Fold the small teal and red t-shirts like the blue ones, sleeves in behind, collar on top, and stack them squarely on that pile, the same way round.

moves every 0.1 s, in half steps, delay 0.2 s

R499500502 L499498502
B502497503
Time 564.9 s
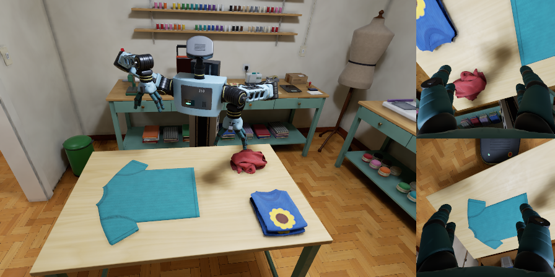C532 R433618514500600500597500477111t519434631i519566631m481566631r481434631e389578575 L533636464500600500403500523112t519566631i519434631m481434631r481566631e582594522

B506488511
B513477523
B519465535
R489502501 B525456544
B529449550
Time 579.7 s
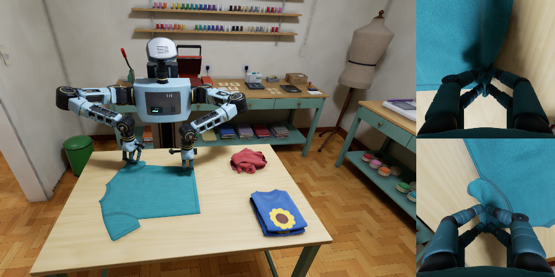C532 R410684489501600503471504404000t519490629i519506628m481508629r481492629e339606505 L483690484499600505487495599000t519510628i519495627m481491629r481508628e544612520

R509468446509466497500 L503486482514500502500r500468477
R510472442509464497500 L503488482514500502500
R508480440510462495500 L504490480516500503500e478500483
R509484438510462495500 L504492480516500503500
R509492438510462495500 L502494480516500503500
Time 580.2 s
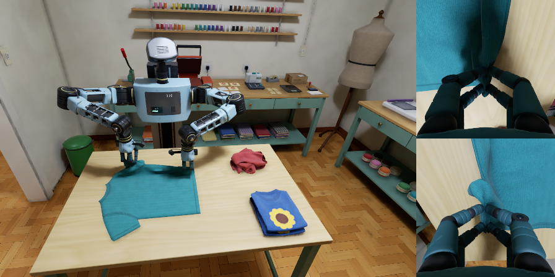C532 R412677478502599511493511401000t519490629i519506628m481508629r481492629e343605502 L483687480498599514487486598000t519510628i519495627m481491629r481508628e542613518

R510496436510462495500 L502496480516500501500
R509504438510462495500 L502500480515500500500
R509508438510462495500e556510469 L503502482514500502500
R510516442509464497500e558516470 L503506482514500502500
R509520444508466496500e557522472 L503506484514500502500
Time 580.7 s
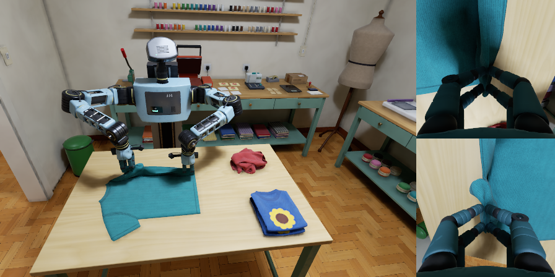C532 R414675464502598520521519404000t519490629i519506628m481508629r481492629e351607496 L484686476497596526487474596000t519510628i519495627m481492629r481508629e537614515

R507526450508468496500e556528474 L503510484512500502500
R506532454508470496500 L502510486512500502500
R507536458505474497500 L502512488510500501500
R507538464505476497500 L501514490508500500500
R505538470503482499500 L502514492506500502500
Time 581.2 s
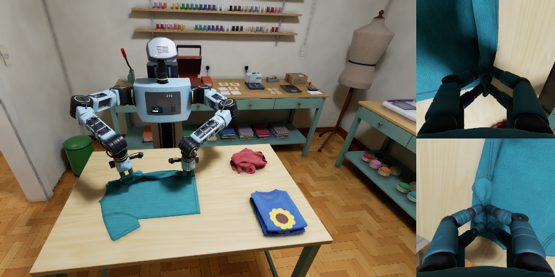C532 R415680452499596528544525414000t519490629i519506628m481508629r481492629e362611491 L484688472495593536488464592000t519509628i519495627m481492629r481508629e532617511

R503536478503486499500 L502514494506500502500
R503532484501490498500 L501512496
R503526490500492500500 L501510498
R501518496 L500506500
R501512498 L499504502503500499500
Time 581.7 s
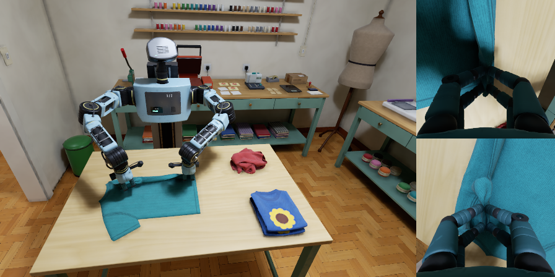C532 R416687446497595531556527422000t519490629i519506628m481507629r481492629e371617488 L484691470494591541488459590000t518509628i519494628m481492629r481508629e528620510

hold
hold
hold
L499500502
hold
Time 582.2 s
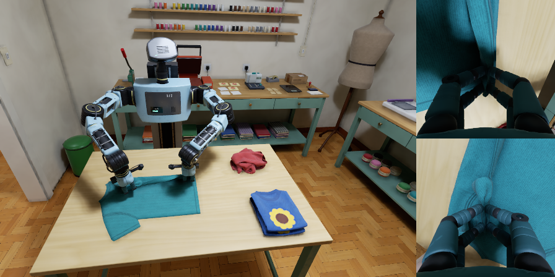C532 R416690445496595530557527423000t519490629i519506628m481507629r481492629e373619487 L484691470495591542488458590000t518509628i519494628m481492629r481508629e527621509

hold
hold
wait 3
R499498504501498498500
hold
hold
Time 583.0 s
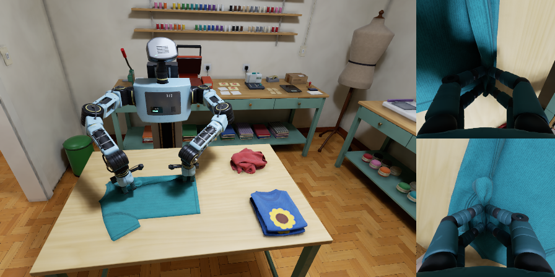C532 R416690445496595530557527423000t519490629i519506628m481507629r481492629e373619487 L484692470495591542488458590000t518509628i519494628m481492629r481508629e527621509

R499500502500500500500
hold
hold
hold
hold
hold
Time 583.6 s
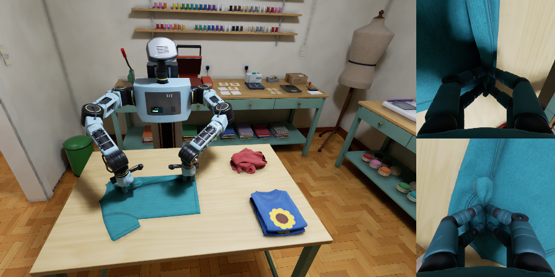C532 R416690445496595531558527423000t519490629i519506628m481507629r481492629e373619487 L484692469495591542488458590000t518509628i519494628m481492629r481508629e527621509

hold
Li500529479
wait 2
R501498504498500499500t499522488i500470478m500469478r500532478 L501500503496500501500t500480489i500528480m500532478r500469478
R501498504494500500500t499514493i500480488m500479487r500522487 L501498504490500499500t500488494i500518489m500522487r500478487
R501500503488500498500t499502499i500498499m500497498r500503498 L501498504484500499500t500499501i500501500m500504499r500496499
R499500502484500497500t499495502i500510503m500508502r500492502 L499498504478500497500t500507502i500490503m500493502r500507502
R499502502482500497500t500494502i500512503m500509502r500491502 L499498504476500497500t500507503i500488504m500491503r500508503
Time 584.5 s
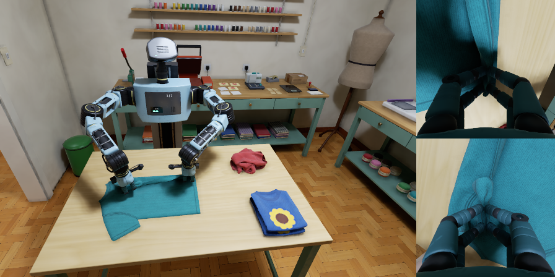C532 R416690445496595530558526423000t519489629i519506628m481508629r481492629e372619487 L484692469495591540488460591000t518509628i519495627m481492629r481508629e528621509

R499500502484500497500t500493503i500512503m500510503r500490503 L499496502476500497500t500508502i500487503m500491502r500509502
R501500504486500498500t500497501i500506501m500505501r500495501 L501498503480500498500t500503501i500494502m500495501r500505501e519480512
R501500504488500498500i500501500m500501500e489488503 L501498503484500497500i500499500m500499500r500502500
R501500503t500501499m500499500r500501500 L501498503488500498500t500499500i500501500r500499500
R502500501494500500500r500501500 L500498500490500499500
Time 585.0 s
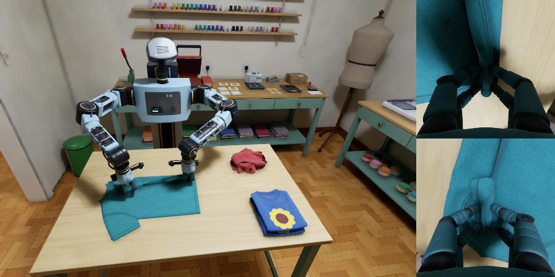C532 R416691445498598519558517420018t519483632i519517631m481517631r481483631e367617489 L484692469497597525487475596018t518517631i519483631m481483631r481517631e534617512

R503500497492500500500 L501500498490500499500
R506500495490500499500 L502500494488500498500
R507500492486500498500 L501500490482500497500
R510500488484500497500 L502498486478500497500
R513500485482500497500 L502498482476500497500
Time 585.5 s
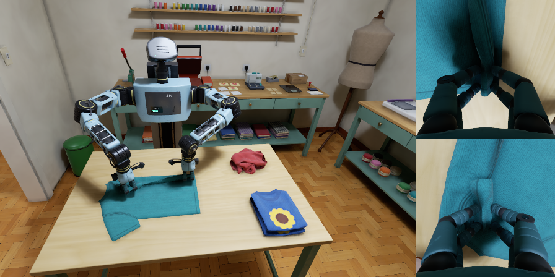C532 R417691444498599512558511419016t519484631i519517631m481516631r481484631e365615489 L485692469498599517487483598017t518516631i519484631m481483631r481516631e536615514

R516498482482500497500 L503498478476500497500
R519498479 L504498474
R521498473492500500500 L505498472
R522500471 L506498468
R522500469 L504498466
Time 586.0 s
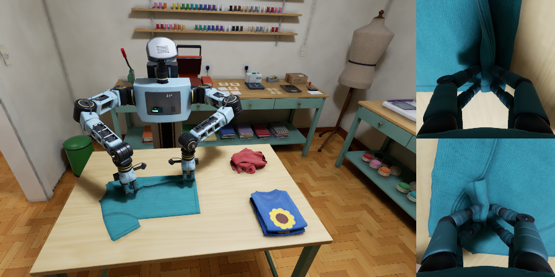C532 R420691440500600501558501419016t519484631i519516631m481516631r481484631e365615489 L485692464500600501487499599016t518516631i519484631m481483631r481516631e537613515

R523500474 L504498468
R520498477 L503498470
R516494482 L504494474498500499500
R513488485 L503488476
R511476487 L505476478
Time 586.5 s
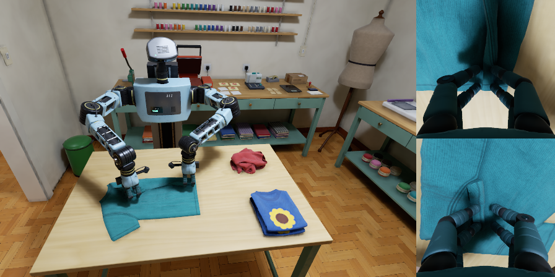C532 R424691434500600500558500419016t519484631i519516631m481516631r481484631e373617487 L486691457500600501487499599016t518516631i519484631m481483631r481516631e534615513

R508464488 L502464482
R507454492 L503456484
R506452494e514478502 L502452488
R505454497 L501454490
R503460499 L500460494
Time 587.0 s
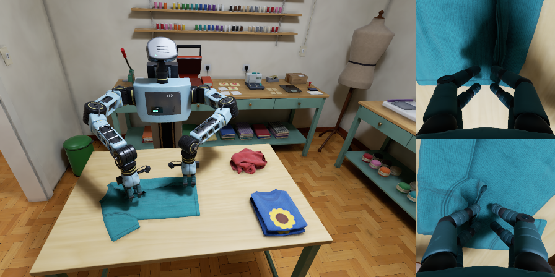C532 R427686430500600500558500419016t519484631i519516631m481516631r481484631e377616487 L487687452500600500487500599016t518516631i519484631m481483631r481516631e532614512

R500470500 L501472496
R499480502 L501480498
R499490502
hold
hold
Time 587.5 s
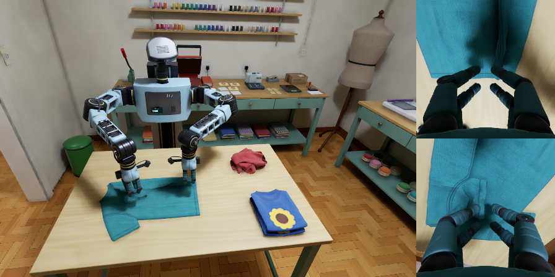C532 R427679430500600500558500419016t519484631i519516631m481516631r481484631e378612487 L487679450500600500487500599016t518516631i519484631m481483631r481516631e531611512

hold
R496498505500502500500t500488500i500512500m500512500r500488500
R493500510500504500500
R486502519500508500500i500510500
R477504526500512500500
R470506535500518500500
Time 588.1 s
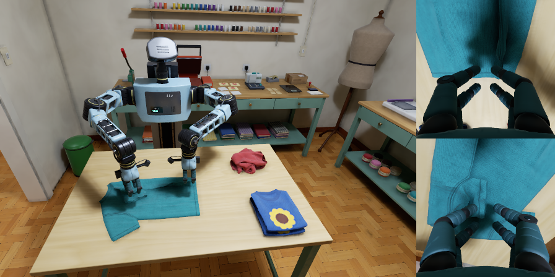C532 R427678430500600500557500418031t519476631i519523631m481523631r481477631e377612487 L487679450500600500487500599016t518516631i519484631m481483631r481516631e531611512

R465508539500522500500
R465510539500524500500
R467512538501524498500
R473514531501526498500
R477516526502526501500e477500507
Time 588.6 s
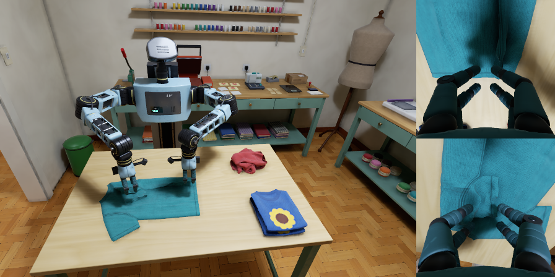C532 R421680436500600499547500412039t519472631i519528631m481528631r481472631e367610489 L487679450500600500487500599016t518516631i519484631m481483631r481516631e531611512

R483518520502522501500e488498505 Le494496498
R488520513502516501500
R493522508500510500500
R496522507500506500500
R496526505500504500500
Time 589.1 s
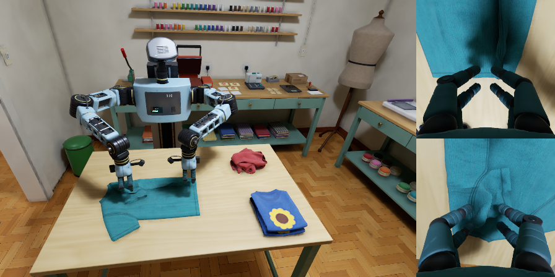C532 R417684441500600500531500405039t519472631i519528631m481528631r481472631e361610491 L487679450500600500487500599016t518516631i519484631m481483631r481516631e531610512

R496526505500504500500
R497526503
R499520502
R499516502500502500500
R499510502
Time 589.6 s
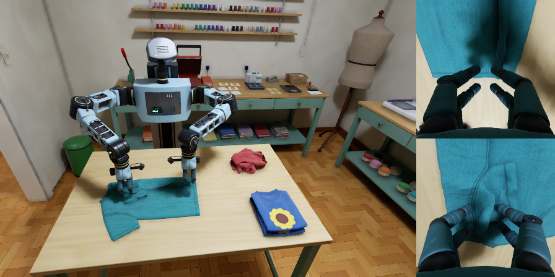C532 R416689442500600500528500404039t519472631i519528631m481528631r481472631e361612491 L487679450500600500487500599016t518516631i519484631m481483631r481516631e531610512

hold
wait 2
Ri500499500m500499500
Rt500505499i500491498m500491498r500509498
Rt500503500i500498500m500498500r500502500
Rt500507498i500488497m500488497r500512497
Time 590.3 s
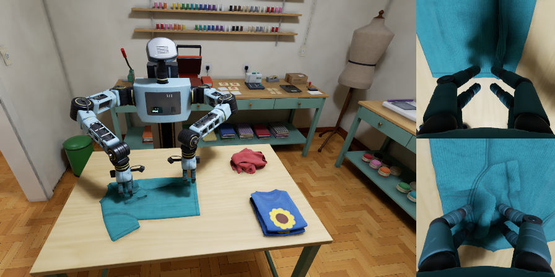C532 R416692442500600500527500404039t519472631i519528631m481528631r481472631e361613491 L487679450500600500487500599016t518516631i519484631m481483631r481516631e531610512

Rt500502501i500500501m500500501r500501501
R501500504t500505499i500492498m500492498r500508498
Rt500502501i500501501m500501501r500499501
Rt500503500i500493499m500493499r500506499
R498498506t500509497i500485495m500485495r500515495
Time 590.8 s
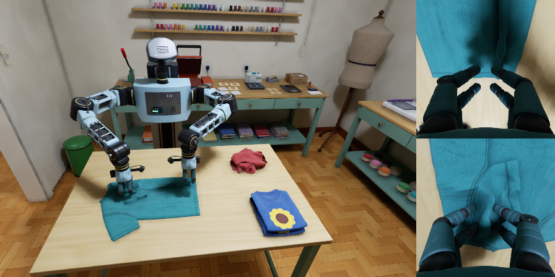C532 R416692442500600500527500404026t519478630i519520630m481520630r481480630e361613491 L487679450500600500487500599016t518516631i519484631m481483631r481516631e531610512

Rt500502500i500496500m500496500r500503500
R498498506t500510497i500487495m500487495r500513495
Rt500498501i500503502m500503502r500497502
R500500506t500508497i500488495m500488495r500512495
Rt500516493i500477487m500475486r500525486
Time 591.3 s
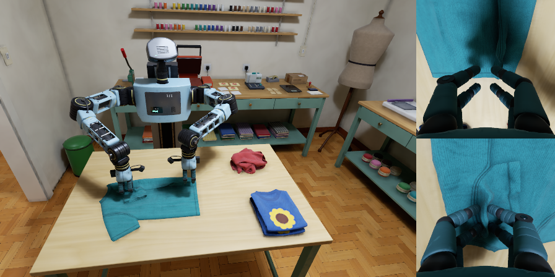C532 R416692442500600500527500404009t519485629i519510628m481510628r481489628e361613491 L487679450500600500487500599016t518516631i519484631m481483631r481516631e531610512

R498500506t500522488i500469479m500468478r500532478
Rt500520489r500532478
hold
R499498504
hold
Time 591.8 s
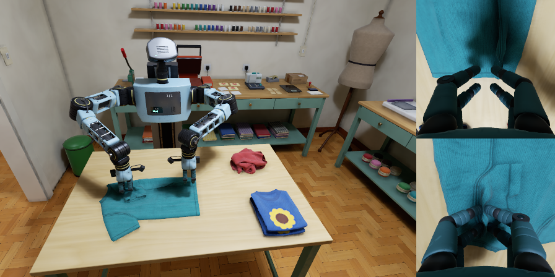C532 R415692443500600500527500404000t518489628i519505627m481508628r481491628e360613491 L487679450500600500487500599016t518516631i519484631m481483631r481516631e531610512

R501498504
R501500504
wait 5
R499496504
R499494504
R498490506
R498486508
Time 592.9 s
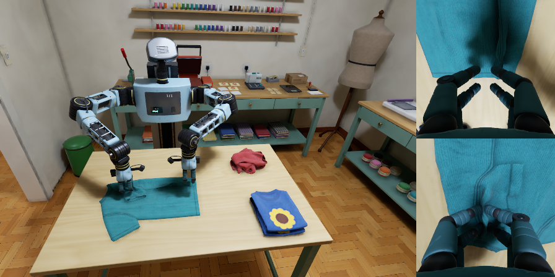C532 R415692444500600500527500404000t518489628i519505627m481508628r481491628e360613491 L487679450500600500487500599016t518516631i519484631m481483631r481516631e531610512

R496480511
R496476513
R495474517
R494476519
R493482523
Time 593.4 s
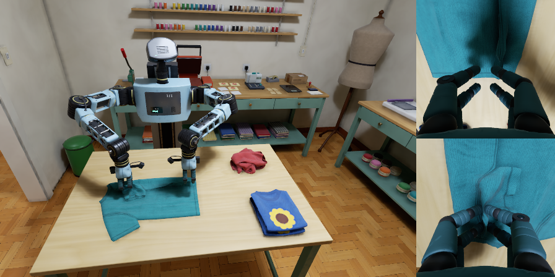C532 R415689445500600500527500404000t518489628i519505627m481508628r481491628e358612492 L487679450500600500487500599016t518516631i519484631m481483631r481516631e531610512

R492488525500498500500
R492492527500496500500e485492508
R491494529500494500500e487492507
R490494531500494500500e484488510
R491494535500494500500e482492511
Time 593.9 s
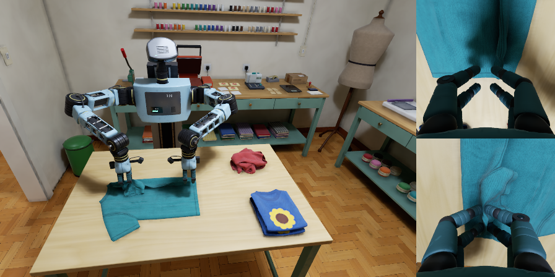C532 R413685450500600500528500404000t518489628i519505627m481508628r481491628e354610494 L487679450500600500487500599016t518516631i519484631m481483631r481516631e531610512

R491496535500494500500
R492498533502494501500
R494498527
R496498520502496501500
R498498512500498500500
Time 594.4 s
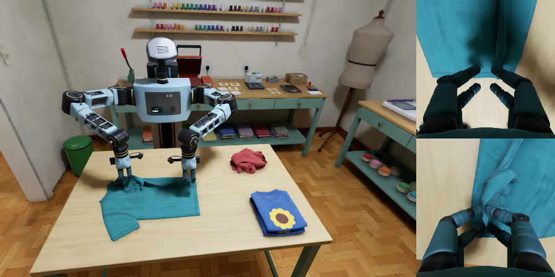C532 R411685456500600500532500405000t519489628i519505627m481508628r481491628e350608497 L487679450500600500487500599016t518516631i519484631m481483631r481516631e531610512

hold
hold
hold
R498498506
R497498510
R498496514
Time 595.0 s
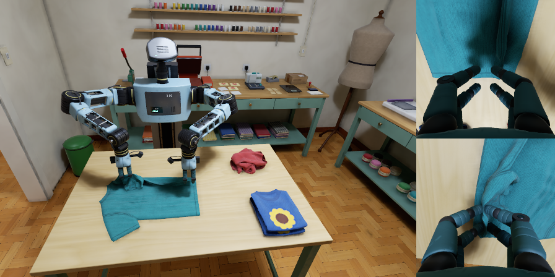C532 R411685458500600500533500406000t519489628i519505627m481508628r481491628e349608497 L487679450500600500487500599016t518516631i519484631m481483631r481516631e531610512

R496494520
R497492524
R495490528
R495490530
R495490528
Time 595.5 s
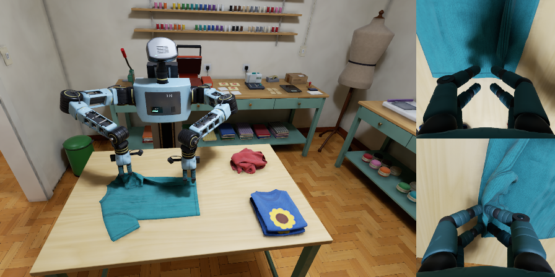C532 R410684461500600500533500406000t519489628i519505627m481508628r481491628e347608499 L487679450500600500487500599016t518516631i519484631m481483631r481516631e531610512

R495492523
R496494520
R498496514
hold
R502500501
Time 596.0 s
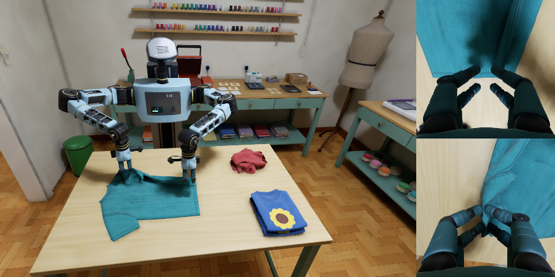C532 R409682466500600500533500406000t519489628i519505627m481508628r481491628e344607501 L487679450500600500487500599016t518516631i519484631m481483631r481516631e531610512

R502502492
R504506480
R506508473
R507510471
R507512471502500501500
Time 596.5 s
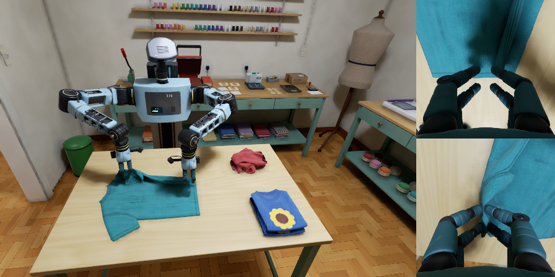C532 R410683465500600500533500406000t519489628i519505627m481508628r481491628e344607500 L487679450500600500487500599016t518516631i519484631m481483631r481516631e531610512

R508516475508500500500
R507518477514500502500e537510476
R506520481518500503500e539510477
R505520485518500503500
R504518489516500503500
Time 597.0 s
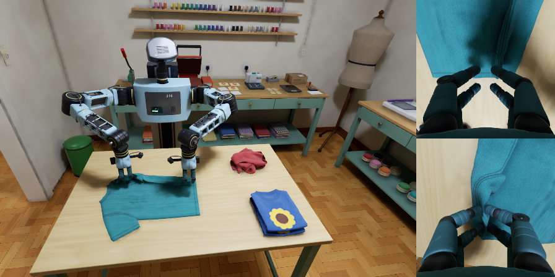C532 R411686459499600506533506406000t519489628i519505627m481508628r481491628e349609497 L487679450500600500487500599016t518516631i519484631m481483631r481516631e531610512

R502516492512500502500
R501512496508500500500
R501508498506500500500
hold
hold
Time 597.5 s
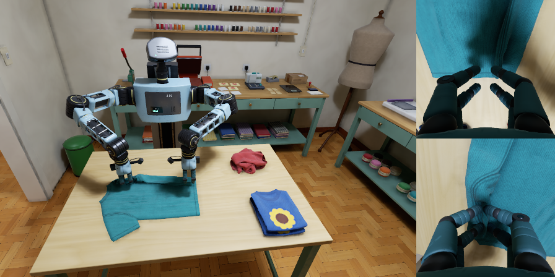C532 R411690456498599516533516407000t519489628i519505627m481508628r481491628e355612493 L487679450500600500487500599016t518516631i519484631m481483631r481516631e531610512

hold
R499498502498500499500t500520490i500473481m500470479r500531479
R499498502496500501500t500513494i500482489m500478487r500523487
R501498503492500500500t500499500i500501500m500498499r500503498
R501496503488500498500t500489503i500516504m500513503r500488503
R501496503484500497500t500487503i500519504m500516503r500485503
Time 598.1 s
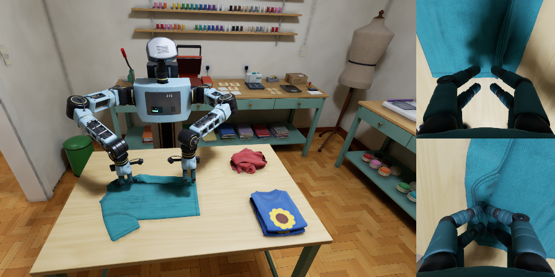C532 R412690456498599516533516407000t519489628i519505627m481508628r481491628e356612493 L487679450500600500487500599016t518516631i519484631m481483631r481516631e531610512

R500496500484500497500i500518504m500518503r500484503
R499496502484500499500t500495501i500509502m500509502r500492502
R500496500485500500500t500499500m500503500r500497500
R499496502488500498500m500499500
R499498502490500497500t500501500r500501500
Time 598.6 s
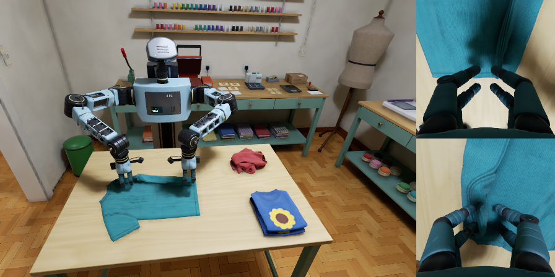C532 R412690456499600506533506406030t519476631i519523631m481524631r481476631e353611495 L487679450500600500487500599016t518516631i519484631m481483631r481516631e531610512

R499496502494500498500i500499500
R499492502
R500484500
R503476499
R503470497
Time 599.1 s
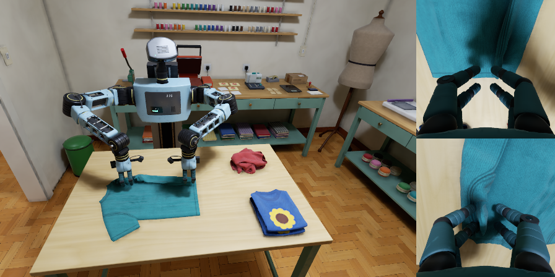C532 R412689456500600500533500406030t519477631i519523631m481523631r481477631e351610496 L487679450500600500487500599016t518516631i519484631m481483631r481516631e531610512

R504466495e506484500
R504466493500496500500
R506466489500494500500
R510466482500488500500
R517468474500486500500
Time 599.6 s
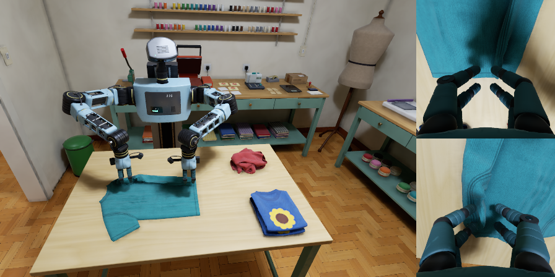C532 R412684454500600500534500406029t519477631i519523631m481523631r481477631e351608496 L487679450500600500487500599016t518516631i519484631m481483631r481516631e531610512

R522470465500484500500
R527470460500484500500
R528472457500486500500
R527476460498486499500
R523482467498490499500
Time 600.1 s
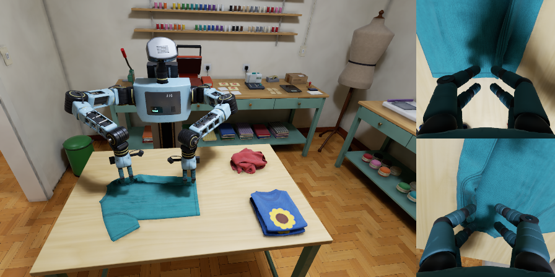C532 R415677448500600501543500410029t519477631i519523631m481523631r481477631e356606494 L487679450500600500487500599016t518516631i519484631m481483631r481516631e531610512

R515488478497492501500
hold
hold
hold
hold
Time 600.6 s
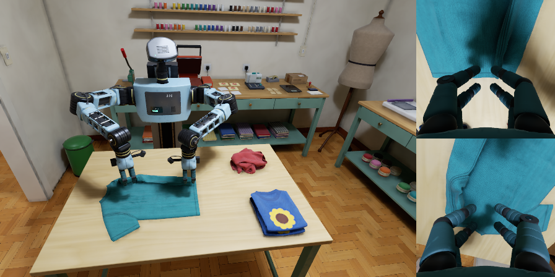C532 R420674441500600500549500413029t519477631i519523631m481523631r481477631e362607491 L487679450500600500487500599016t518516631i519484631m481483631r481516631e531610512

R498500508500502500500t500498500i500502500m500502500r500498500
R494502513500504500500
R488504526500508500500e481494509
R480508538500512500500e471492512
R474512549500518500500e461492517
R471516554500522500500
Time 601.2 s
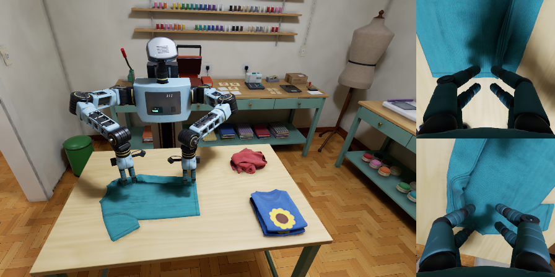C532 R419674443500600500548500412033t519475631i519524631m481525631r481475631e361606492 L487679450500600500487500599016t518516631i519484631m481483631r481516631e531610512

R472518554501524498500
R476522549503524499500
R482522538502522501500
R487524529502520501500
R491528520500516500500
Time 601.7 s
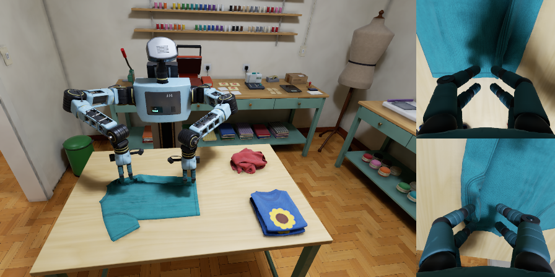C532 R413677453500600499534499406033t519475631i519525631m481525631r481475631e352605496 L487679450500600500487500599016t518516631i519484631m481483631r481516631e531610512

R493530515500510500500
R494534511500506500500
R498534508500504500500
R498534506
R501530504500502500500e508506494
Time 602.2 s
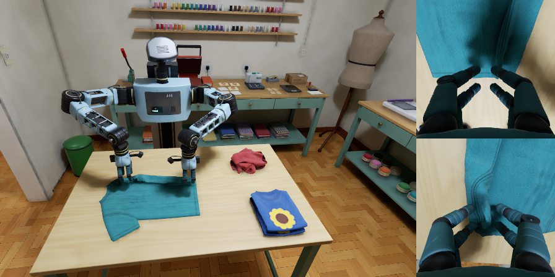C532 R411684457500600500524500403033t519475631i519525631m481525631r481475631e349607497 L487679450500600500487500599016t518516631i519484631m481483631r481516631e531610512

R499524504500502500500
R499514504
R499508502
hold
R499500502
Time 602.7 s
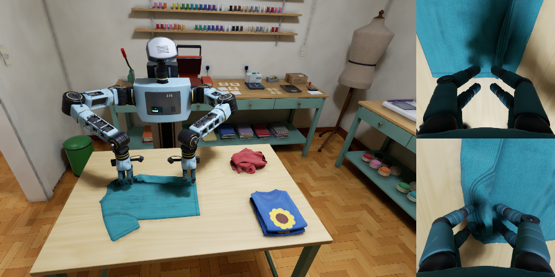C532 R411690458500600500522500402033t519475631i519525631m481525631r481475631e350609496 L487679450500600500487500599016t518516631i519484631m481483631r481516631e531610512

Ri500499500r500501500
Rt500508498i500487496m500488497r500513496
Rt500516495i500475491m500476492r500525491
Rt500521492i500469486m500469487r500531486
Rt500516494i500477489m500477489r500523489
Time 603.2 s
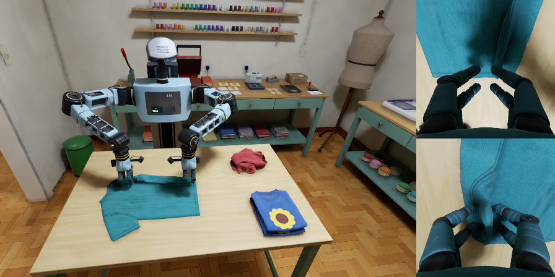C532 R411690458500600500522500402024t519479630i519519630m481520630r481480630e350609496 L487679450500600500487500599016t518516631i519484631m481483631r481516631e531610512

Rt500507499i500491497m500488496r500511496
Rt500504500i500494499m500492498r500508498
hold
Rt500506498i500491497m500489496r500510496
Rt500508497i500489495m500487494r500512495
Rt500511496i500486493m500484492r500516493
Rt500519491i500476485m500473484r500527484
Rt500521489i500473481m500470480r500529480
Rt500522488i500471480m500468478r500530479
hold
Ri500471479r500531478
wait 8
R501494503
R501488504
R500478506
